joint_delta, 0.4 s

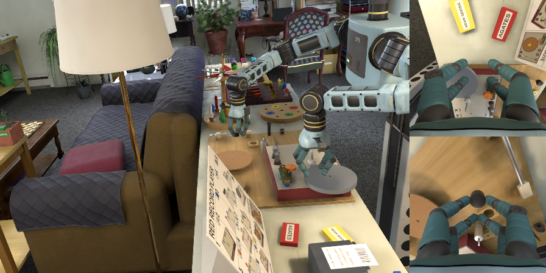R joints 68 31 -85 75 -107 78 -11, 536 -162 80, 0 1 -100, -57 -82 -1, 22, tips 18 -19 131, 19 19 131, -19 7 128, -19 -6 128. L joints 112 94 -124 129 -98 82 36, 342 357 181, -1 0 -100, 100 0 -1, 34, tips 18 25 131, 19 -25 131, -19 -25 131, -19 25 131. Torso joints 754. Base. Camera 589 1355 772, 6 -91 -42, -100 -2 -10

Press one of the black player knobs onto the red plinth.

R495573487829464572750485t500509497i500487496m500495498r500504498 L500499500499500500500501t500500500i500500500m500500500r500500500 B500500500
